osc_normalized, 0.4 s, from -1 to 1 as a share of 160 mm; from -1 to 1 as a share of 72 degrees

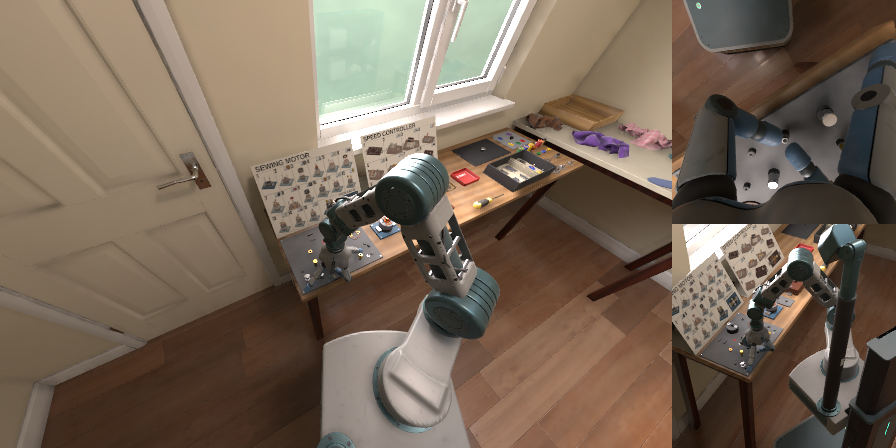R 417 160 747, -1 0 -100, 78 62 -1, 12, tips 0 -15 128, 124 0 138, 0 15 128, -124 0 138. Base. Head -1 50. Camera 17 162 1496, 64 -1 -77, -1 -100 0

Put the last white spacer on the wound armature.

[0.000, 0.000, 0.000, 0.000, 0.000, 0.000, 1.00, 0.000, 0.031, 0.000, 0.000, 0.000, 0.000, 0.000, -0.028, 0.000, 0.000, 0.000, 0.000, 0.000, 0.000, 0.000, 0.000, 0.000]
